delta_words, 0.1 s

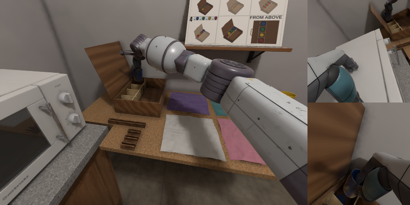R -112 267 852, -4 97 24, -12 -24 96, 1, tips 22 50 152, 31 69 154, 6 75 154. L -487 115 153, 0 100 0, 20 0 -98, 119, tips 21 14 152, 30 -130 154, 6 -130 154. Base. Head -12 31. Camera 1328, 0 52 85, 100 0 0

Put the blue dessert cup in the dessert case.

R right 1 down 5 tipaway 0 close 1t502518493i499485493m500492496 L right 0 B500500500 E500500
